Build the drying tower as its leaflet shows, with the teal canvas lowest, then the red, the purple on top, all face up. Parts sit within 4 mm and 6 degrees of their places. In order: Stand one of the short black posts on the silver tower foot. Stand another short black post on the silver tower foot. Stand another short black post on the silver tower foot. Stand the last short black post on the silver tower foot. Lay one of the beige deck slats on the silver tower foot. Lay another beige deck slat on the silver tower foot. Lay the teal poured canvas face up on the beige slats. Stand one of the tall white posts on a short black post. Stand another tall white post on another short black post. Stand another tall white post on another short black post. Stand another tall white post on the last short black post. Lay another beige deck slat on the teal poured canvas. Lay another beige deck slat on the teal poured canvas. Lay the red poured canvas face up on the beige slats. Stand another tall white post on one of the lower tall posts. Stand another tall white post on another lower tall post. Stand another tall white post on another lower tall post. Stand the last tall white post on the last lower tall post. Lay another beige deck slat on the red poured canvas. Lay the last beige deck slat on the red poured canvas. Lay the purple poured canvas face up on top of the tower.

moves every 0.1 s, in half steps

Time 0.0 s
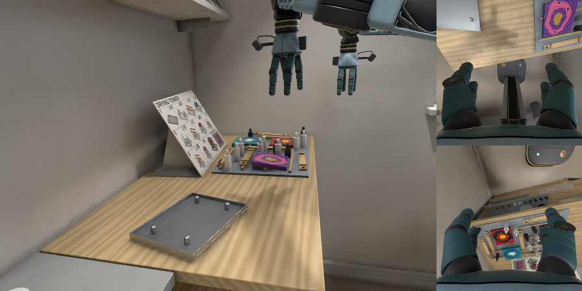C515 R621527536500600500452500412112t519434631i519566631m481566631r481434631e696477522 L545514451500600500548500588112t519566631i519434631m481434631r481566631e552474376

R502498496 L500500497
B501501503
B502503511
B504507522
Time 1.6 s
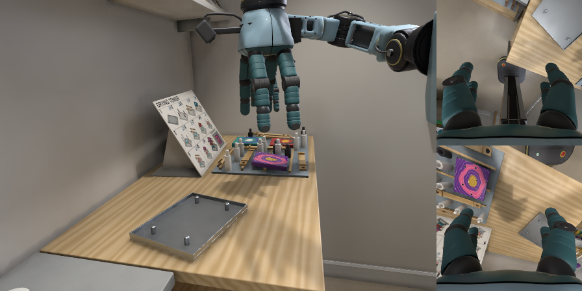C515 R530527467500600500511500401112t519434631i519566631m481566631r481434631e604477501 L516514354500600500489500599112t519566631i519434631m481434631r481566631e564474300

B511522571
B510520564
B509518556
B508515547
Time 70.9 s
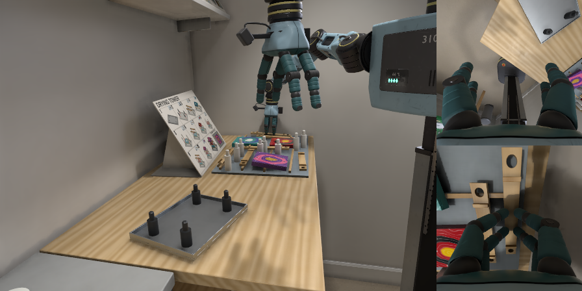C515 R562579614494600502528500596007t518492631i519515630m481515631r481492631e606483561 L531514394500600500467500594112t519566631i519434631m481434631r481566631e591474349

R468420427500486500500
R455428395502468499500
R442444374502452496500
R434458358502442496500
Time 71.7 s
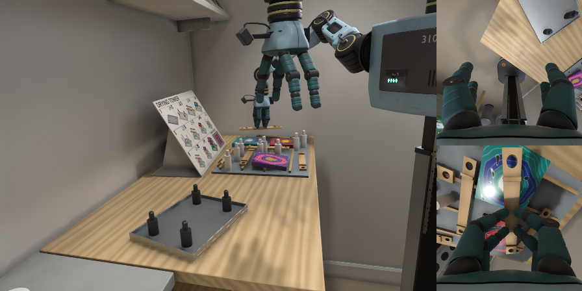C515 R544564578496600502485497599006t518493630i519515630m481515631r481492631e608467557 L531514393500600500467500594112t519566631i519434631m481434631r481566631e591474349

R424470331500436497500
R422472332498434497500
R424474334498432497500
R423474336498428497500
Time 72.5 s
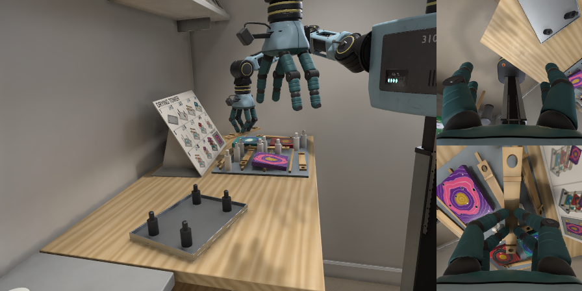C515 R521557530500600500423500564006t518493630i519515630m481515631r481493631e590480558 L531514393500600500467500594112t519566631i519434631m481434631r481566631e591474349

R438512365
R446522379
R456524404
R475518437
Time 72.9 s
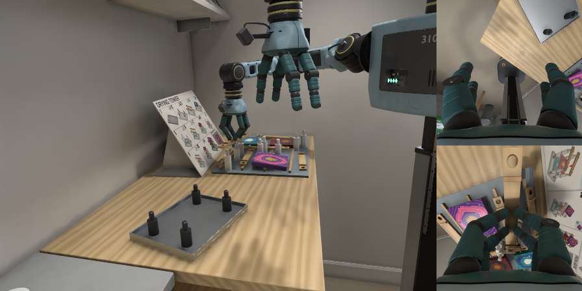C515 R513559513501600500416501554006t518493630i519515631m481515631r481493631e576501554 L531514393500600500467500594112t519566631i519434631m481434631r481566631e591474349

R488508466500500503500
hold
hold
hold
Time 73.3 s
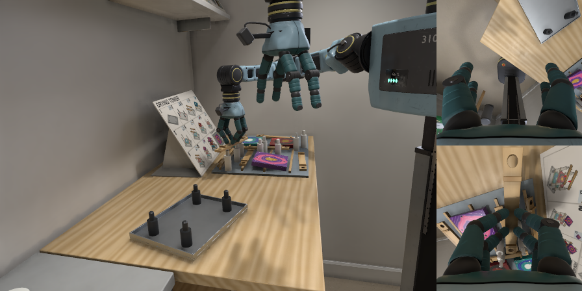C515 R511561507500600500416500554006t518493630i519515631m481515631r481493631e573505552 L531514393500600500467500594112t519566631i519434631m481434631r481566631e591474349

hold
B501502500
B504508500
B509517500
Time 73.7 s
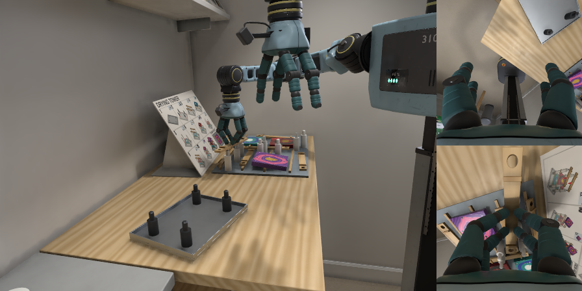C515 R510561506500600499416500554006t518493630i519515631m481515631r481493631e573505550 L531513392500600499467501594112t519566631i519434631m481434631r481566631e591474347

B515526500
B520535500
B524543501
B528549501
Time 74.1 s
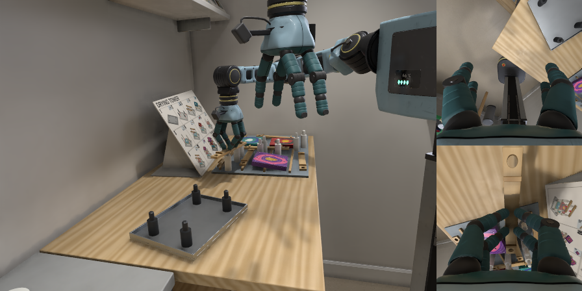C515 R507561488500600500416500554006t518493630i519515631m481515631r481493631e570505535 L527514374500600500467500594112t519566631i519434631m481434631r481566631e589474332

B531554501
B533559501
B534562501
B535563501
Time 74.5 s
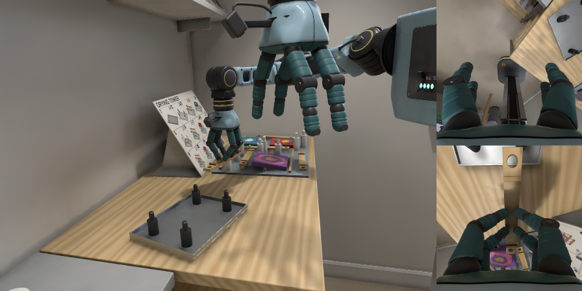C515 R502561460500600500416500554006t518493630i519515631m481515631r481493631e565505508 L523514346500600500467500594112t519566631i519434631m481434631r481566631e584474305

R503498498 B535563500
B535562500
B533559501
B531555501
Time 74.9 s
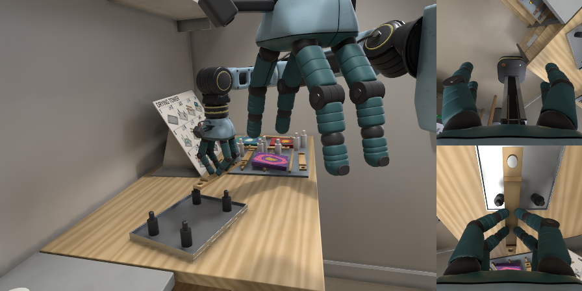C515 R497561432500600500415500553006t518493630i519515631m481515631r481493631e561505480 L518514318500600500466500594112t519566631i519434631m481434631r481566631e579474277

B528550501
B524543500
B519535501
B515527501
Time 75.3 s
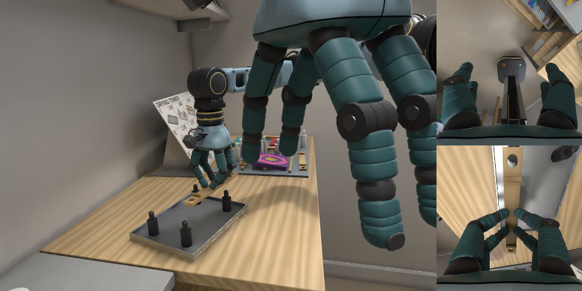C515 R494561412500600500415500553006t518493630i519515631m481515631r481493631e557505459 L515514298500600500466500594112t519566631i519434631m481434631r481566631e576474256

B510518500
B505509500
hold
hold
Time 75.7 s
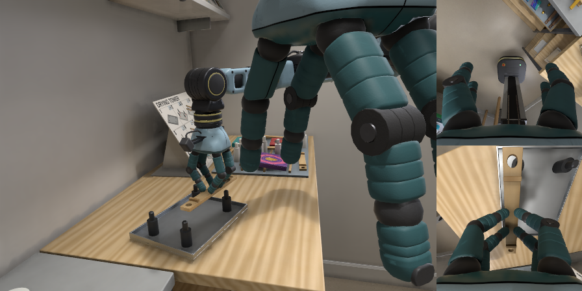C515 R493561408500600500415500553006t518493630i519515631m481515631r481493631e556505454 L515514295500600500466500594112t519566631i519434631m481434631r481566631e576474250

hold
hold
hold
hold
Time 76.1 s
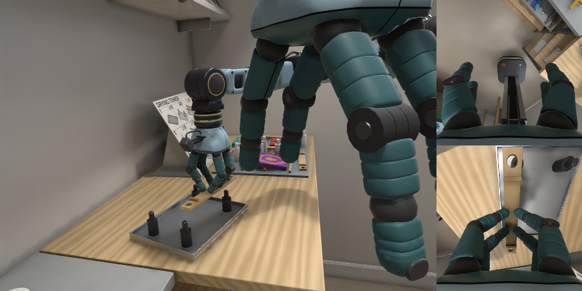C515 R493561409500600500415500553006t518493630i519515631m481515631r481493631e556505454 L514514295500600500466500594112t519566631i519434631m481434631r481566631e575474251

hold
hold
hold
hold
hold
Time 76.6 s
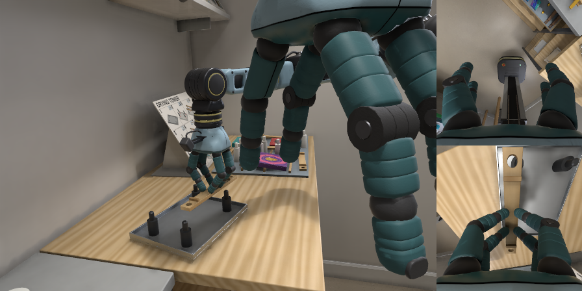C515 R493561409500600500415500553006t518493630i519515631m481515631r481493631e556505454 L515514295500600500466500594112t519566631i519434631m481434631r481566631e575474251

R500502497
R499508496
R497522495500502500500
R497532492
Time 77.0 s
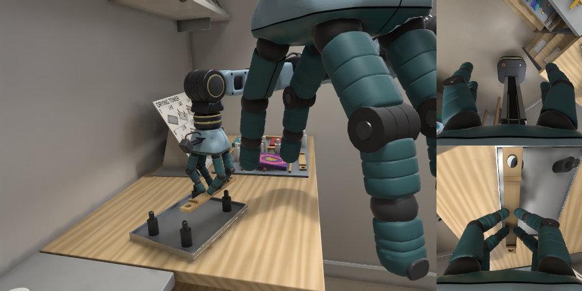C515 R493562408500600500415500553006t518493630i519515631m481515631r481493631e555506453 L515514295500600500466500594112t519566631i519434631m481434631r481566631e575474251

R498528494
hold
hold
hold
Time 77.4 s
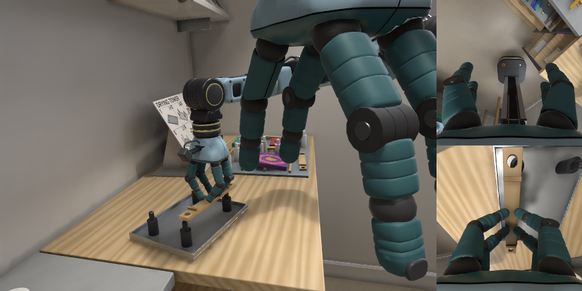C515 R492566408500600500416500554006t518493630i519515631m481515631r481493631e555507452 L514514295500600500466500594112t519566631i519434631m481434631r481566631e575474251

hold
hold
R500500503
R496502505500498500500
R495506506
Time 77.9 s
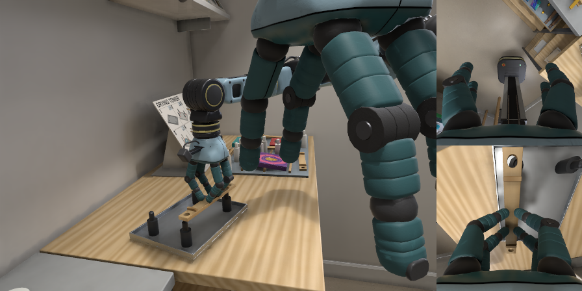C515 R492566408500600500416500554006t518493630i519515631m481515631r481493631e555507452 L515514295500600500466500594112t519566631i519434631m481434631r481566631e575474251

R495506506
R495508506
R496510505501498502500
R498512504
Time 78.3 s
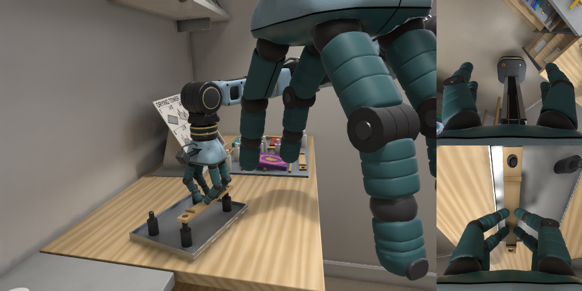C515 R491568409500600500415500553006t518493630i519515631m481515631r481493631e554508452 L515514295500600500466500594112t519566631i519434631m481434631r481566631e575474251

R498512501
R500512500
R502512499
R503512498
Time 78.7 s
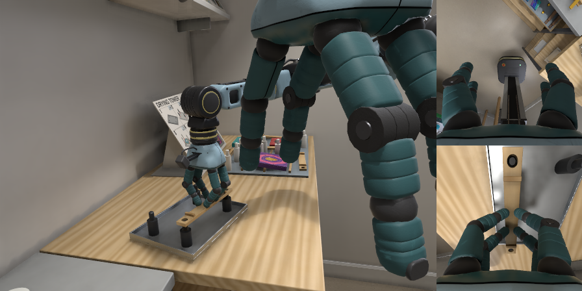C515 R490570410500600500415500553006t518493630i519515631m481515631r481493631e554509452 L515514295500600500466500594112t519566631i519434631m481434631r481566631e575474251

R504512499
R504512499
R503514500
R502514499
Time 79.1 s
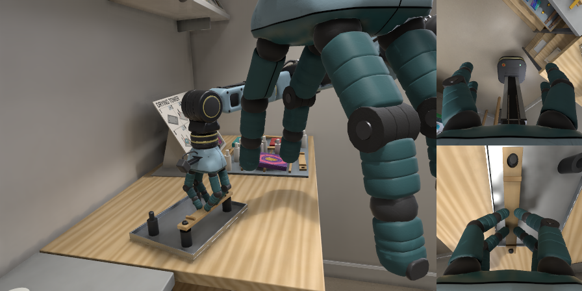C515 R490572410500600500415500553006t518493630i519515631m481515631r481493631e554510452 L515514295500600500466500594112t519566631i519434631m481434631r481566631e575474251

R502512499
R502508499
hold
hold
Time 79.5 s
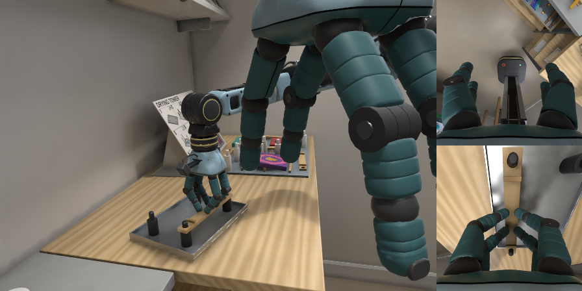C515 R490573409500600500415500553006t518493630i519515631m481515631r481493631e554510451 L515514295500600500466500594112t519566631i519434631m481434631r481566631e575474251

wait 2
Rt500509495i500484493m500483492r500515492
Rt500500499i500493497m500492497r500504497
Rt500489501i500503500m500504500r500490500
Rt500485501i500508501m500508501r500485501
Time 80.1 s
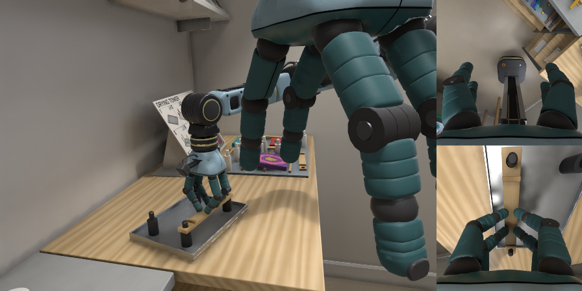C515 R490573410500600500415500553007t518491630i519514630m481514630r481491630e554510451 L515514295500600500466500594112t519566631i519434631m481434631r481566631e575474251

Rt500484501i500510501m500510501r500484501
Rt500492500m500510501r500491501
Rt500498500i500506501m500508501
Ri500502500m500504500
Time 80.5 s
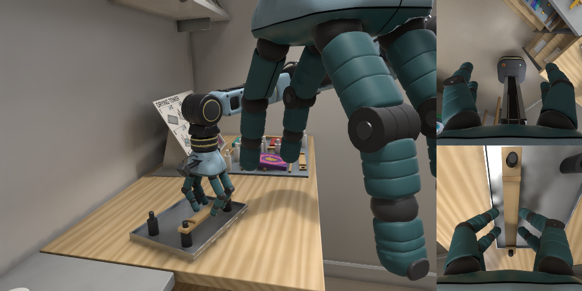C515 R490574410500600500415500553031t518476631i519523631m481524631r481477631e554510451 L515514295500600500466500594112t519566631i519434631m481434631r481566631e575474251

R503486498i500499500m500499500
R504464499
R508442511
R516426533
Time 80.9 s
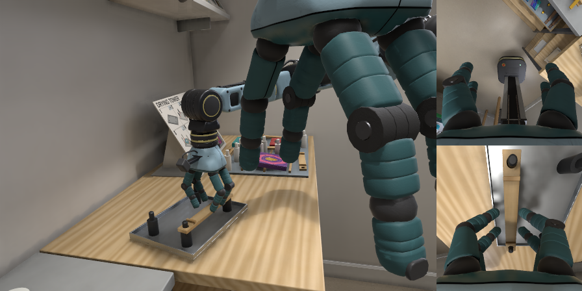C515 R490570410500600500415500553030t518477631i519523631m481524631r481477631e555509452 L514514295500600500466500594112t519566631i519434631m481434631r481566631e575474251

R526432560500498500500t500505500i500495500m500495500r500506500
R535452583500494500500m500495500
R542472605499492498500t500505500i500495500m500495500r500506500
R548488623499490498500t500501499i500499499m500498499r500502499
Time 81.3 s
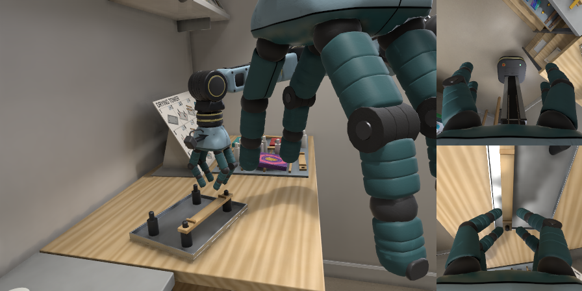C515 R494562420499600500414500551021t518482631i519519631m481519631r481482631e561496458 L515514295500600500466500594112t519566631i519434631m481434631r481566631e575474251

R554494638500490500500t500505498i500493498m500493498r500508497
R558496650502490499500t500501500i500499500m500499500r500501500
R565496657502490499500t500505499i500493498m500493498r500507498
R570496661502490499500t500508498i500488496m500488496r500512496
